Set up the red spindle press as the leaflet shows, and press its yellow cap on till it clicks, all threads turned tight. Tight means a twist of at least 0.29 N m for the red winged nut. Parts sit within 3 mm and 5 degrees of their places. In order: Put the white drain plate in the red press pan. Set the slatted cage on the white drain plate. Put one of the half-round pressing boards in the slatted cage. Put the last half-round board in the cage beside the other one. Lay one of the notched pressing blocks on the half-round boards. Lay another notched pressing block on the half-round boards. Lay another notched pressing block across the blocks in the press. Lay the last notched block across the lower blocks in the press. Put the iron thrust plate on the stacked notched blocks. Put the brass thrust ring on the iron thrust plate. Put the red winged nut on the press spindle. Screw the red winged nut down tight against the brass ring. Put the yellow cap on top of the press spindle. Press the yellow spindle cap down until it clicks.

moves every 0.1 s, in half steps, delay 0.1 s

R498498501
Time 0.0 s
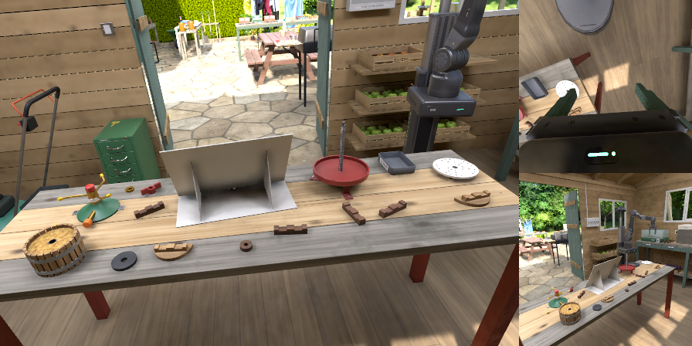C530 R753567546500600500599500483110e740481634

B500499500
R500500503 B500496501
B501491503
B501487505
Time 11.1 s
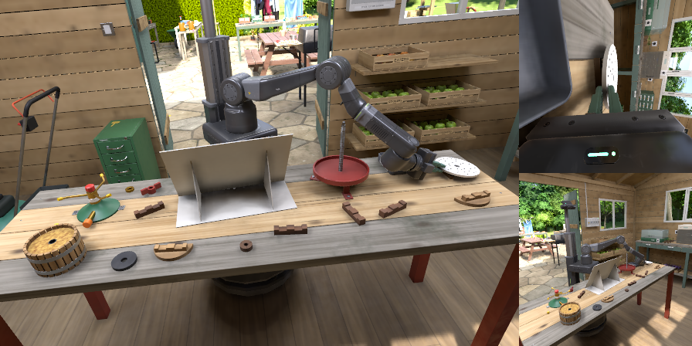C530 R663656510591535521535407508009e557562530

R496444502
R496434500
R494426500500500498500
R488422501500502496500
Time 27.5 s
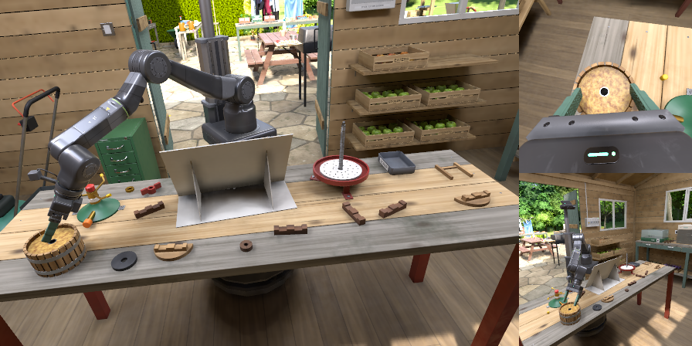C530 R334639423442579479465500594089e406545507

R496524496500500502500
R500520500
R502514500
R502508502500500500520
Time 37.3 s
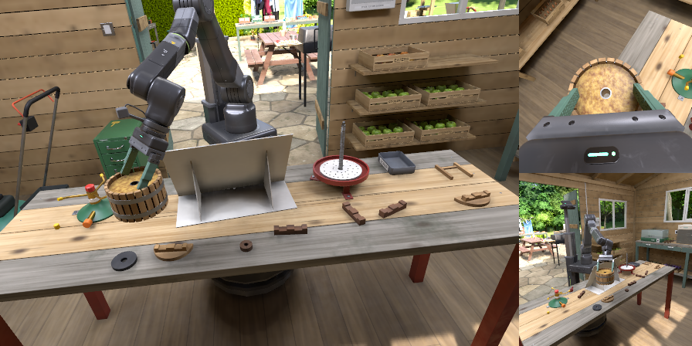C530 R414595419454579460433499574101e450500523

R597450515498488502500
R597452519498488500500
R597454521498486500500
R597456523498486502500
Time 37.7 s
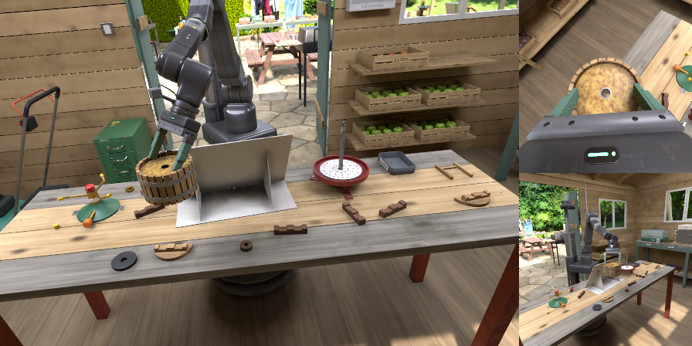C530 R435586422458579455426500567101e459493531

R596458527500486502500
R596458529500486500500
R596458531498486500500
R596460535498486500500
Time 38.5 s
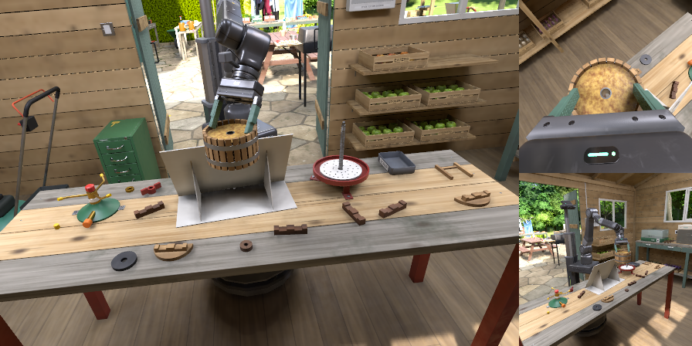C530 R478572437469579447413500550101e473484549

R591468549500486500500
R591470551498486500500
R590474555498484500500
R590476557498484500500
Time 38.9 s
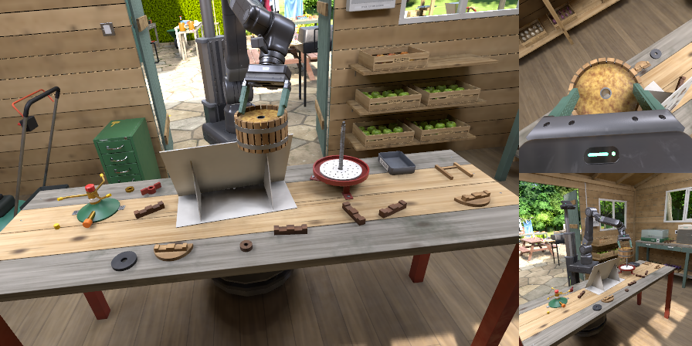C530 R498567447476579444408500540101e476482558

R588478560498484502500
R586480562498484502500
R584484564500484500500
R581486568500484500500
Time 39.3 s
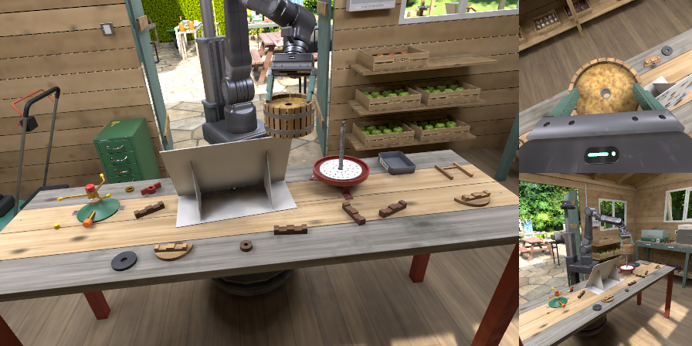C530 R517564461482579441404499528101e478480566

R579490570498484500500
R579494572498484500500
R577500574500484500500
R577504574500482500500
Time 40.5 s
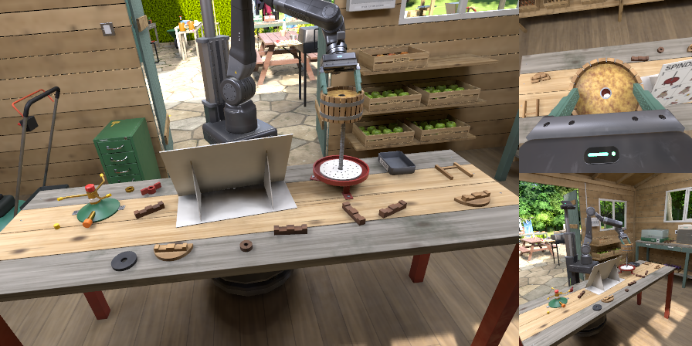C530 R563576505504579439400500492101e487480574

R513506517
hold
hold
hold
hold
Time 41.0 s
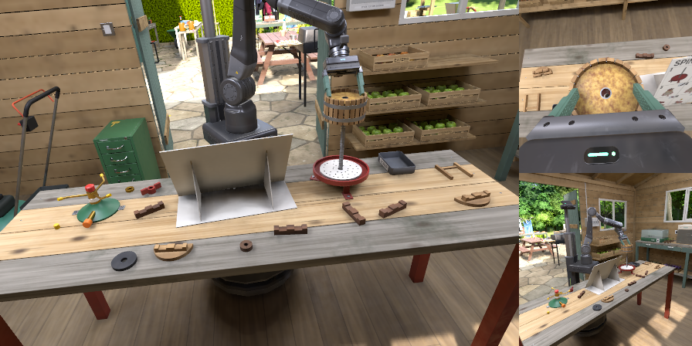C530 R565578507505579439400499491101e489481573

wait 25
R496494500496500498500
R496498496
R496506498
R496516502
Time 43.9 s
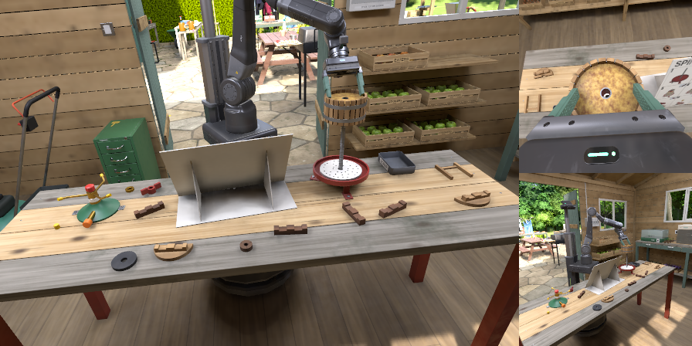C530 R565579506506578438400500491101e489481573

R498524504
R498530504
R498542502
R498554502
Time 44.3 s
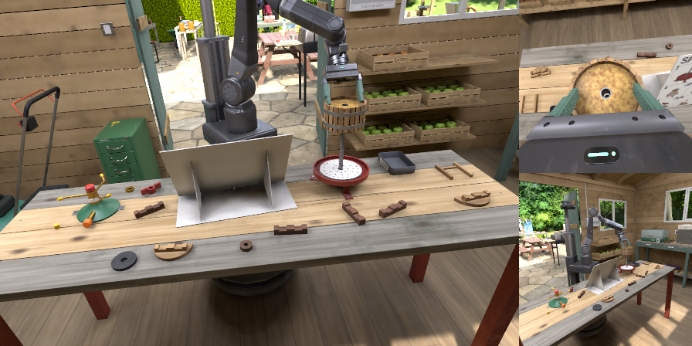C530 R565585506506578438400500491101e492482571

R498572504
R496582504
R496588502
R498586502
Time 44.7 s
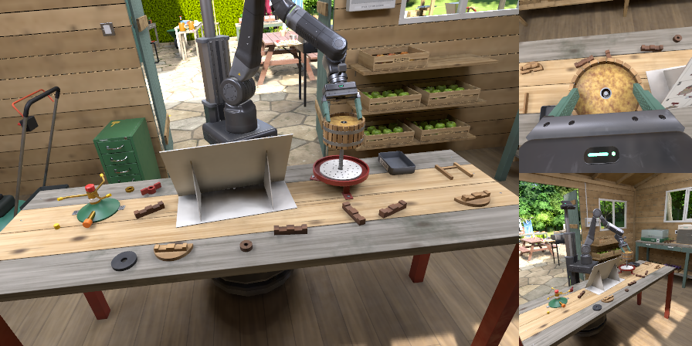C530 R565605506506578438400500491101e506487563

R498578504
R498568502
R496550502
R496532502
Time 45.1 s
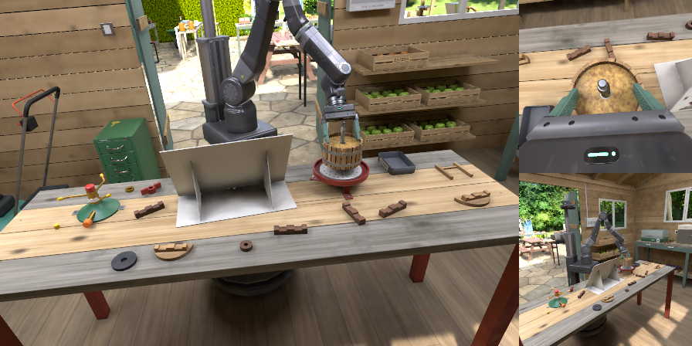C530 R565623506506578438400500491101e519495557

R496520502
R498512504500500500490
R498500504
R498492502
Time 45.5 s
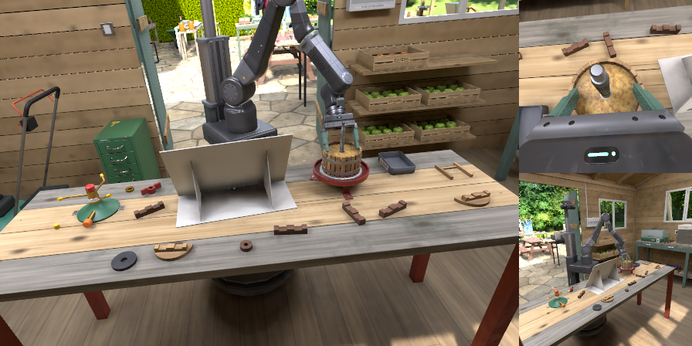C530 R565628506506579438400500491101e522497556

hold
hold
R496500502
hold
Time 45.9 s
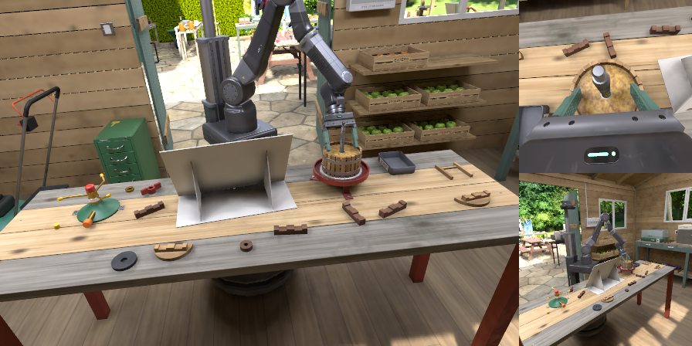C530 R565627506506578438400500491091e521497556

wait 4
R496498500
hold
hold
hold
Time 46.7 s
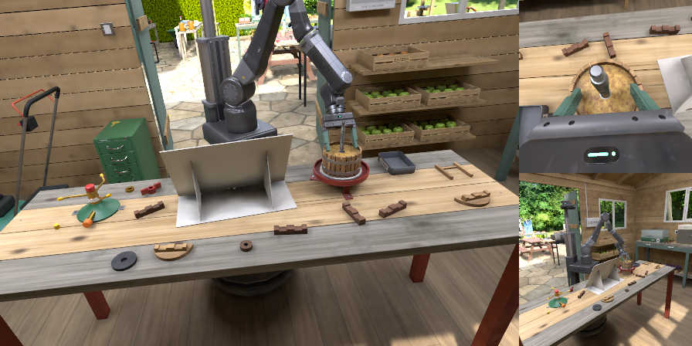C530 R564628506506578438400500491091e521497556

R498480502
R498462506
R495450518
R492440525498502500500
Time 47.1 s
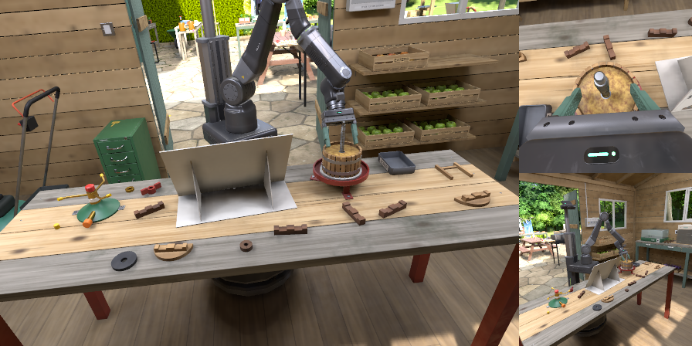C530 R564622507506578438400500491091e518494557

R486422503500510500500
R480406472500520500500
R472400448500528500500
R467402435500530500500
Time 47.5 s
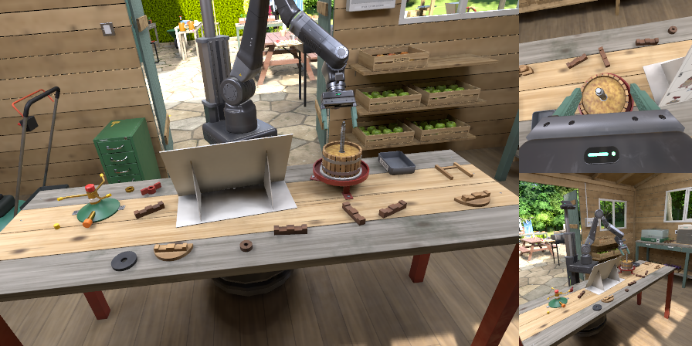C530 R561604505499578438400500501091e506487563

R461410427500530498500
R454420420500530498500
R444434414500532500500
R438448409500532500460
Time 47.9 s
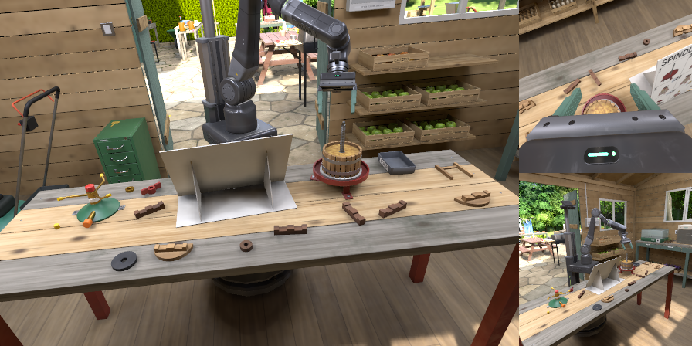C530 R552585488486579440403501525091e496484563

R430464409500530500460
R422478410500530500460
R416494412500530500500
R414506416500530500460
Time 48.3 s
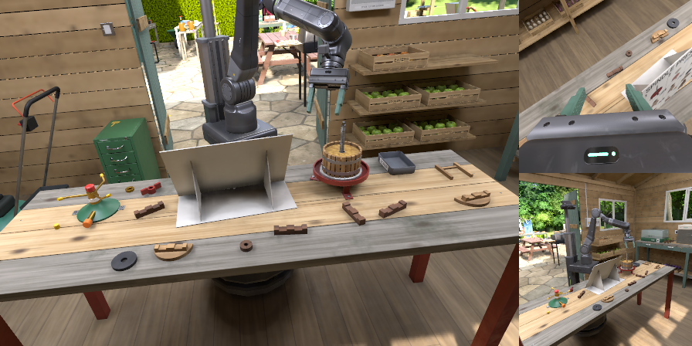C530 R534579465471579447413501549053e493486553

R409518421498528500478
R407526427498528500500
R406534435500528500500
R406540439500528500500
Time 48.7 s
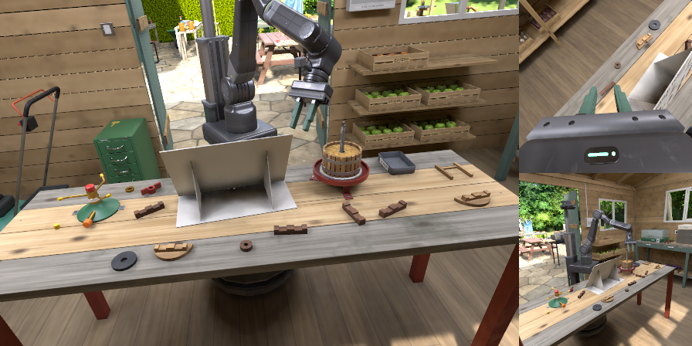C530 R513585448460580455426501567031e490490541

R404546445498528500500
R403550449498528500500
R403554455500528498500
R403558461500526498500
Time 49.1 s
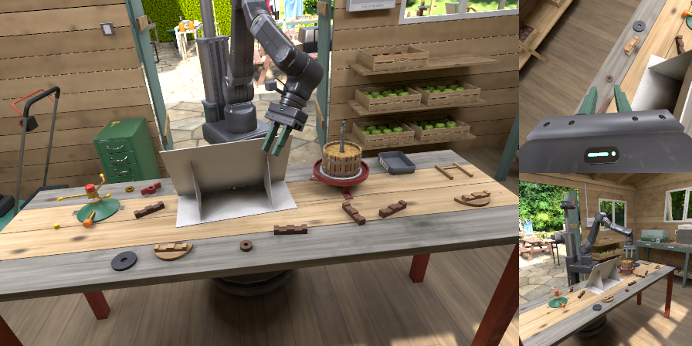C530 R492596436452580465443502582031e486497527

R402560465500526500500
R404562469500528500500
R406566473500528500500
R405566477500526500500
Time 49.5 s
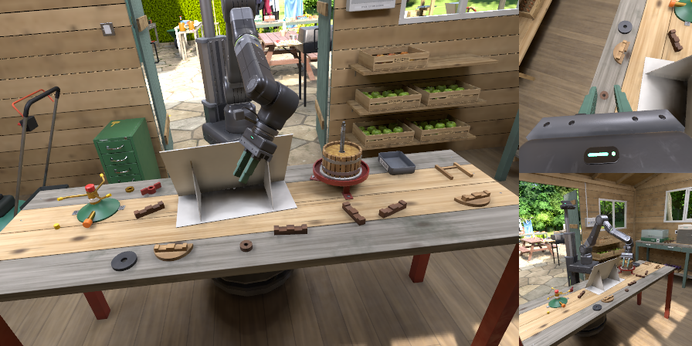C530 R470611428446581476461501592031e479506514

R405568481500526500500
R407570483500526500500
R407572487500526500500
R408572491500526500500
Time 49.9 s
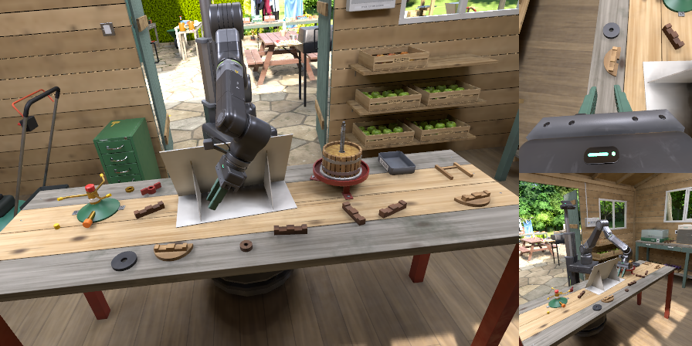C530 R449627424443581488481501598031e469518502

R416570496500524500500
R426564499500520500500
R440552500498518500500
R454540501498514500500
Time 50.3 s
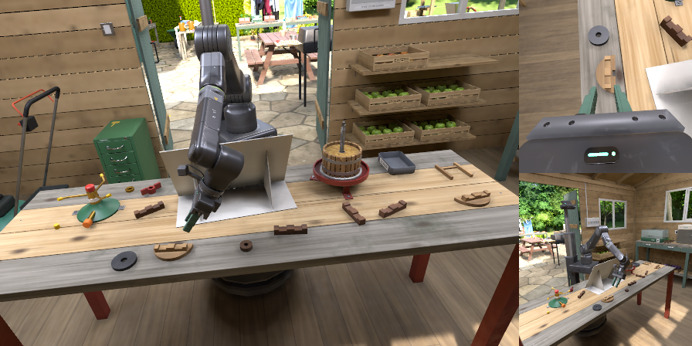C530 R433640423442581497496500600031e462528495

R476520502
R494504502500502500500
R502496502
hold
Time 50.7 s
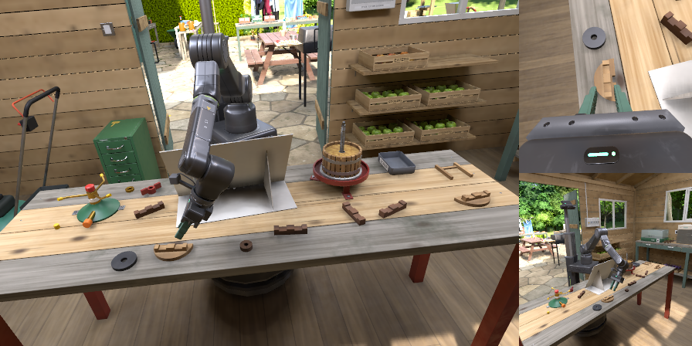C530 R429644423442581500501501600031e458533492

hold
hold
R504498502
R504496504
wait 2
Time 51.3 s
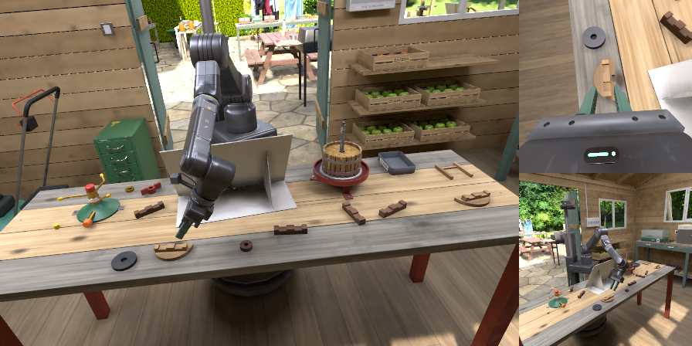C530 R429644423442581500501501600031e458533492

hold
R492520503500500502500
R482542505502500502500
R482548505
R488540503
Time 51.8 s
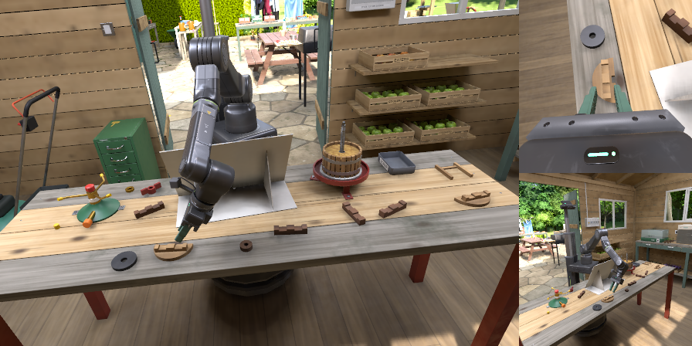C530 R427649423441581501501500600031e457536491

R496534504
R500528502
R502520502
R502510502
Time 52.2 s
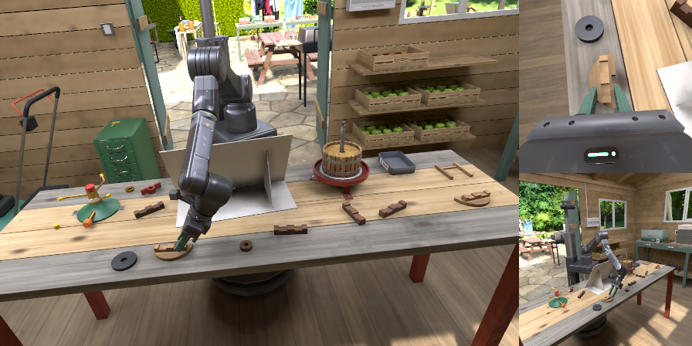C530 R426658423441581501501500600031e456542488

hold
hold
R500498502500500500469
hold
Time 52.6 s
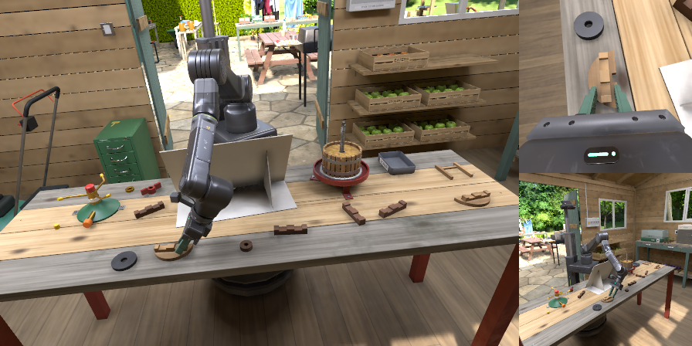C530 R426659423441581501501500600031e456543488

hold
hold
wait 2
R500480504
R500460504
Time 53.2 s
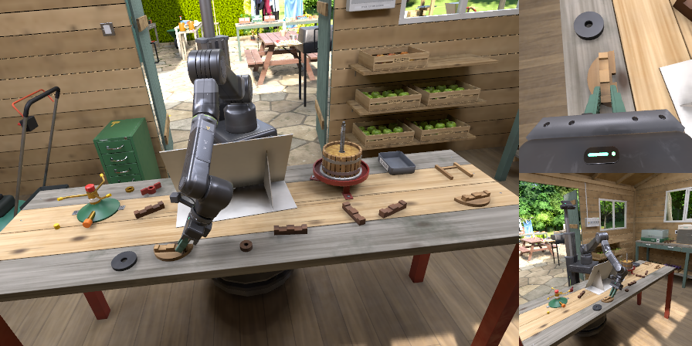C530 R426659423441581501501500600017e456542488

R502434504
R502412504
R504402506
R503402508
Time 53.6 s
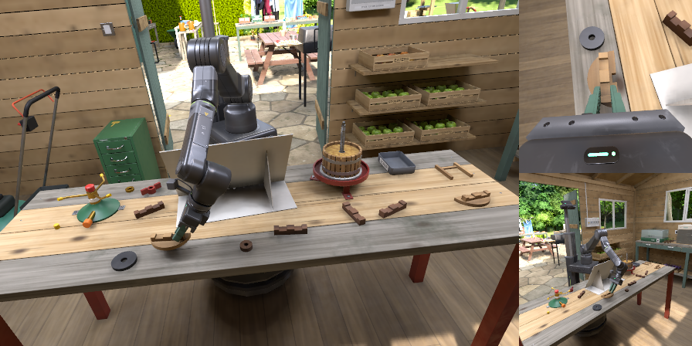C530 R426643424441581501501500600017e457530494

R503402510
R503402514
R503402516
R505402518
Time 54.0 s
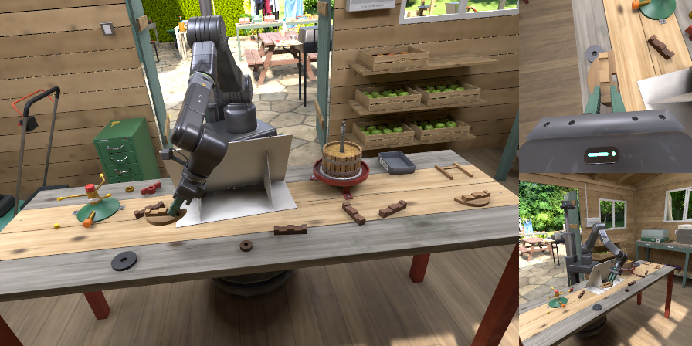C530 R426622426441581501501500600017e458517503

R505404520
R506404525
R506404527
R508406529
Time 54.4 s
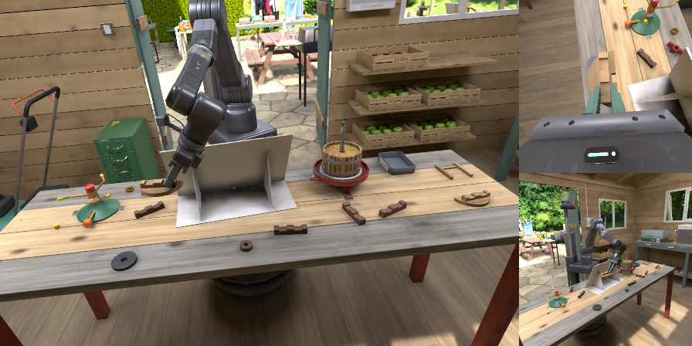C530 R428601430441581501501500600017e460506514

R508414531
R508424533
R508440533
R506458529
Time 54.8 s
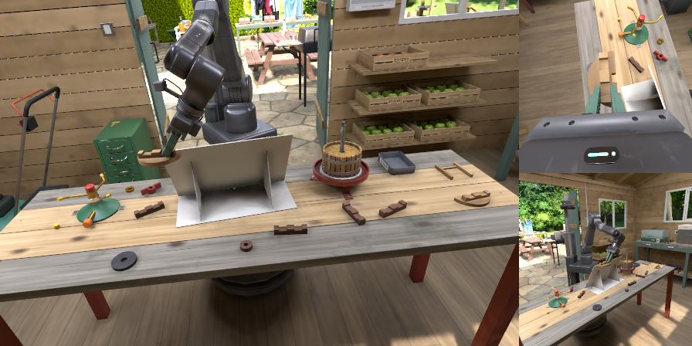C530 R429584436441581501501500600017e461499522

R503480518
R501494508
hold
hold
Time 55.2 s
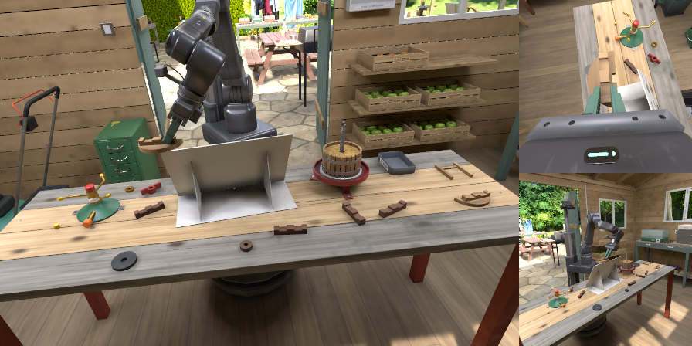C530 R430579440441581501501500600017e461496526

hold
B501504500
B503510500
B506518500
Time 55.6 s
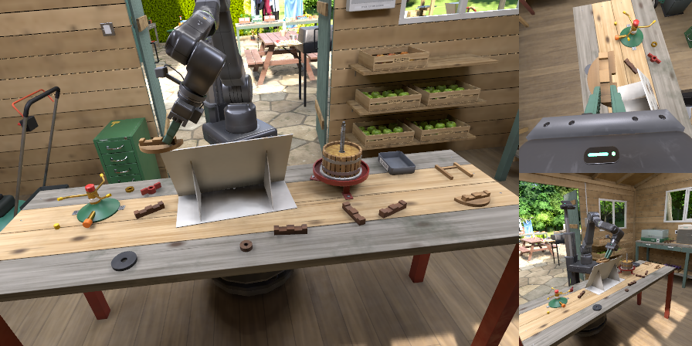C530 R431579440441581501501500600017e463496527

B509525500
B511531500
B513537501
B515543501
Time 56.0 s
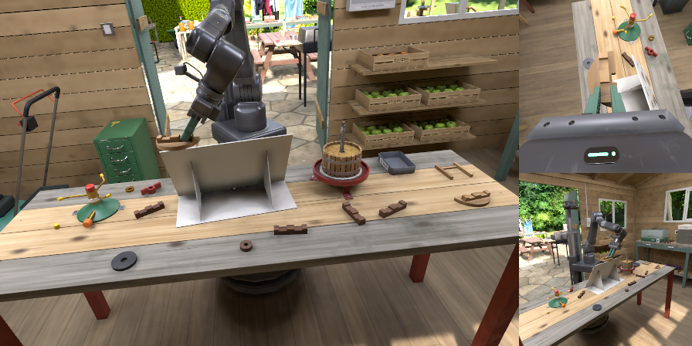C530 R446579443441581501501500600017e477496530

B516549500
B518554500
B519557501
B520560501
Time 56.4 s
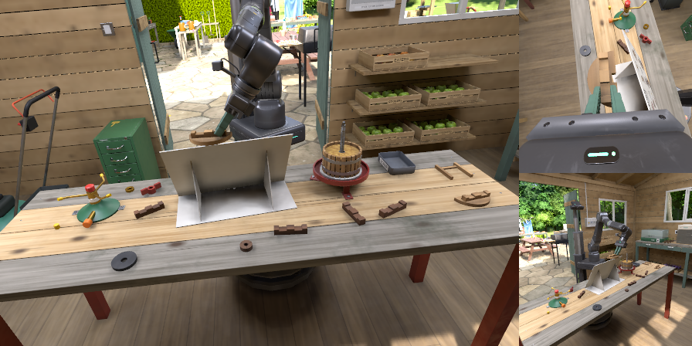C530 R470579448441581501501500600017e502496535

R500498502 B521563501
B522565500
B523566500
B523566501
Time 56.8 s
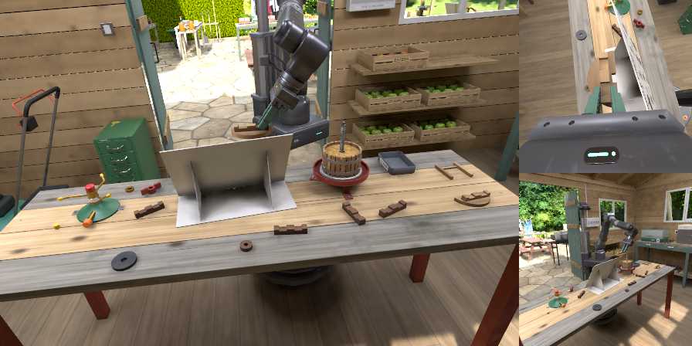C530 R500579454441581501501500600017e531496541

B522565501
B521564501
B521562501
B520559500
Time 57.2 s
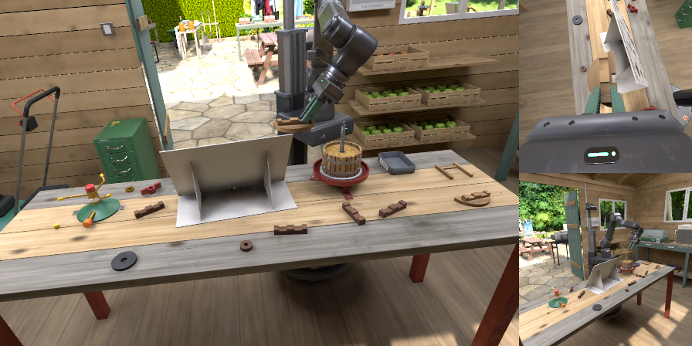C530 R530579460441581500500500600017e561496547

B519555500
B518551501
B516546501
B513541500
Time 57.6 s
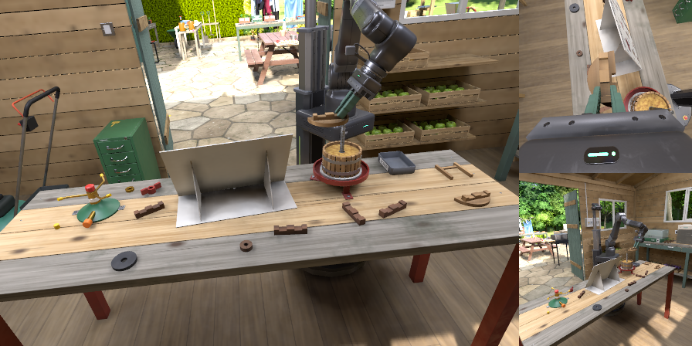C530 R555579465441581500500500600017e585496552

B511534500
B510528500
B508521500
B505514500
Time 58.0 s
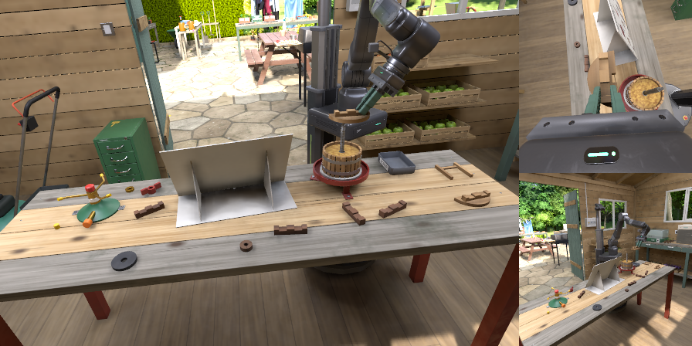C530 R568579468441581500500500600017e599496555

B502507500
hold
hold
hold
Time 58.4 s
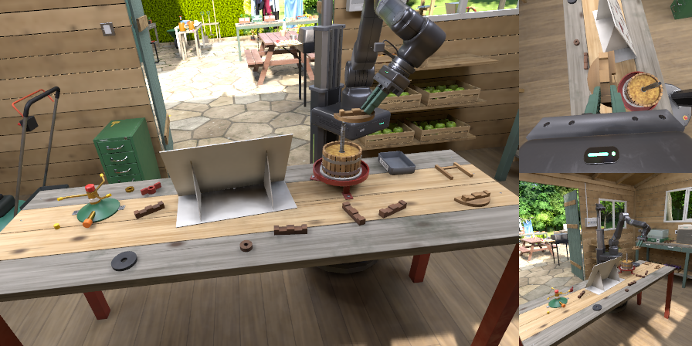C530 R569579469441581500500500600017e600496556

hold
hold
hold
hold
R502496524
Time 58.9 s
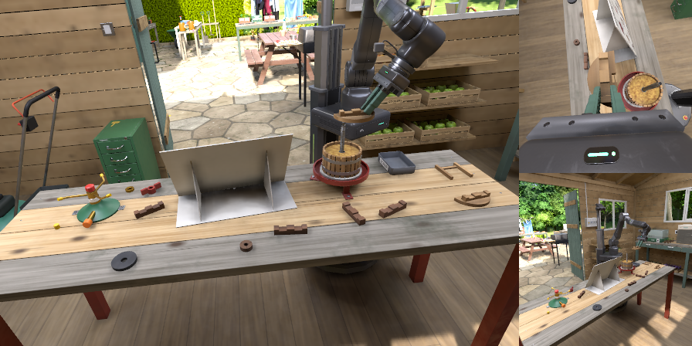C530 R569579469441581500500500600017e600496556

R506500547500498500500
R507526565500496500500
R508562573500494500500
R506582571500494500500
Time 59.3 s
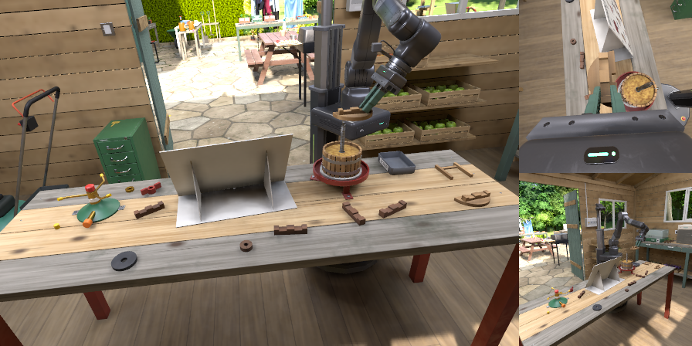C530 R570584479441581499498500600017e601492563

R507586565500496500500
R505592559500496500500
R506592549500496500500
R503576534500496500500
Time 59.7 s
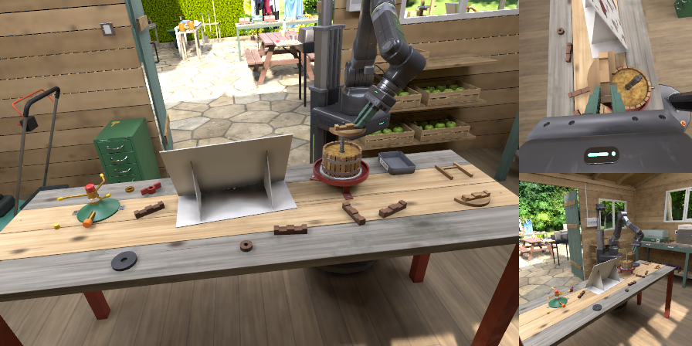C530 R571602491441581497494500600017e601492563

R502554520
R501528510
hold
R502498502
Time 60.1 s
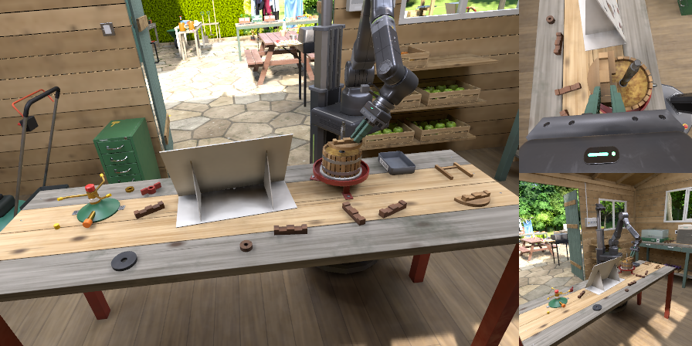C530 R572615496441581496493500600017e601494558

hold
R502500504496498500500
R499512518486498499500
R497522532478498498500
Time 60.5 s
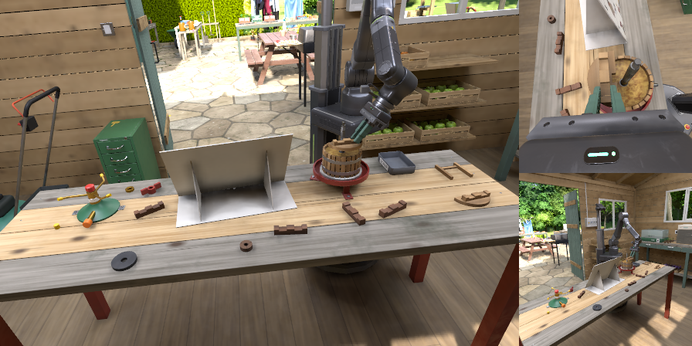C530 R572615496442581493492502600017e601494559

R500524530480498496500
R502522522486500497500
R501518512492500499500
R502516506
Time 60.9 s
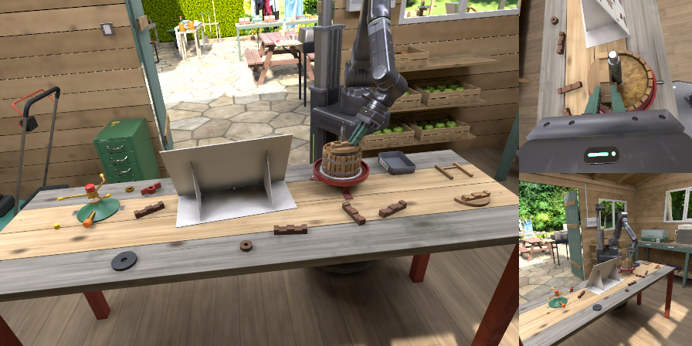C530 R571621502443580482491515598017e601493561

R502510506502500500500
R500506506506500500500
R500506504512500501500
R502508500520500502500
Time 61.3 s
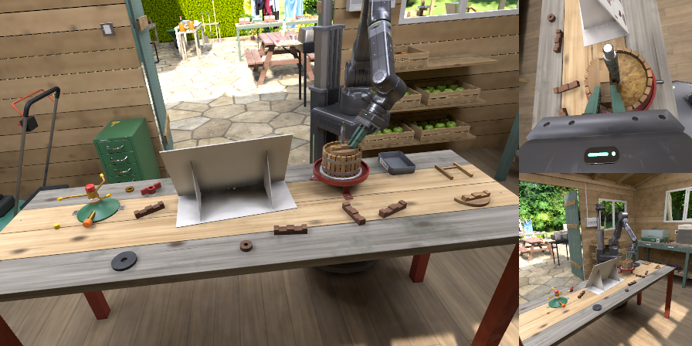C530 R571624502443581486491511599017e600495558

R502508498518500501500
R500506496512500503514
hold
R502500502502500500500
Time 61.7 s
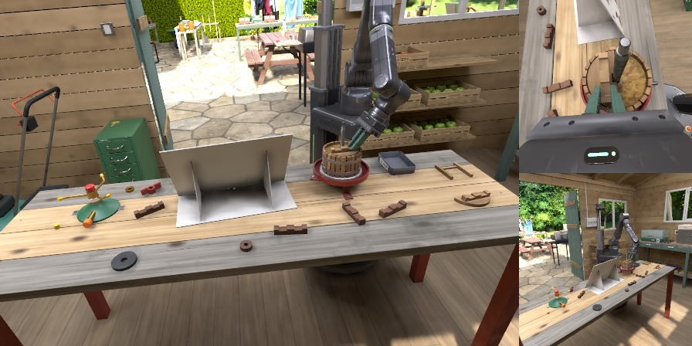C530 R571625501442581494491500600017e600497554

hold
hold
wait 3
R510484503
R522466504
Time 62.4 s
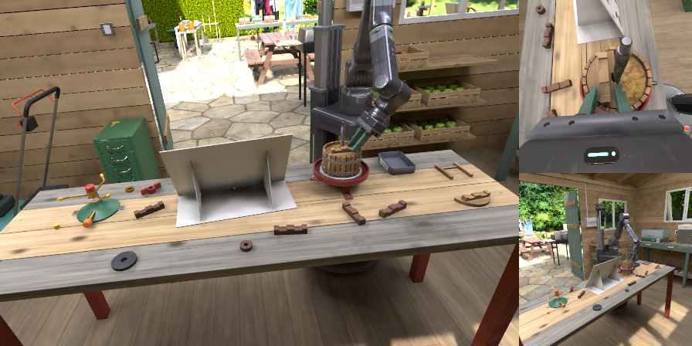C530 R572625502442581495491500600031e601497555

R532454503498496500500
R536452499496490502500
R537464489492474505500
R540478477489456509500
